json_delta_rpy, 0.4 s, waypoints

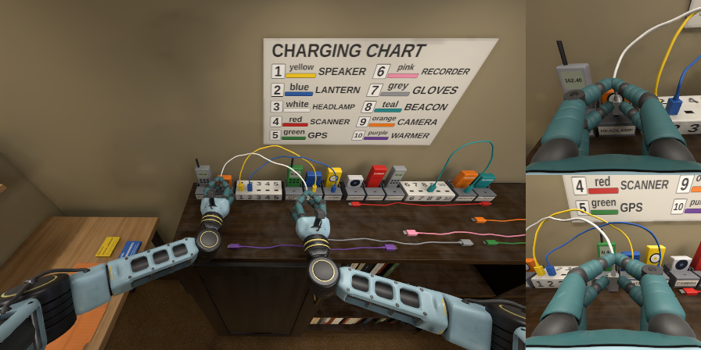R 530 -128 111, 100 0 0, 0 -100 0, 0, tips 19 -3 131, 19 6 132, -19 13 131, -19 -14 130. L 624 142 76, 100 -2 1, -1 -100 -4, 0, tips 19 2 131, 19 -7 132, -19 -6 130, -19 16 130. Base. Head 0 43. Camera 127 -1 577, 73 0 -68, 0 -100 0

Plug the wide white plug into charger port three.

{"right": {"position": {"x": 3.1, "y": 0.5, "z": -1.2}, "rotation": {"roll": 0.0, "pitch": 0.2, "yaw": 0.5}, "thumb": {"thumb_x": -0.2, "thumb_y": 28.1, "thumb_z": -19.7}, "index": {"index_x": 0.0, "index_y": -42.1, "index_z": -35.7}, "middle": {"middle_x": 0.0, "middle_y": -39.5, "middle_z": -29.5}, "ring": {"ring_x": 0.0, "ring_y": 39.0, "ring_z": -27.0}}, "left": {"position": {"x": 2.0, "y": 0.6, "z": -11.9}, "rotation": {"roll": -0.1, "pitch": 0.6, "yaw": -0.1}, "thumb": {"thumb_x": -0.4, "thumb_y": -28.9, "thumb_z": -20.7}, "index": {"index_x": 0.0, "index_y": 42.0, "index_z": -34.5}, "middle": {"middle_x": 0.0, "middle_y": 36.4, "middle_z": -29.1}, "ring": {"ring_x": 0.0, "ring_y": -37.8, "ring_z": -24.6}}, "base": {"forward": 0.1, "left": 0.2, "turn_left": 0.0}, "head": {"pan": 0.1, "tilt": 0.0}}
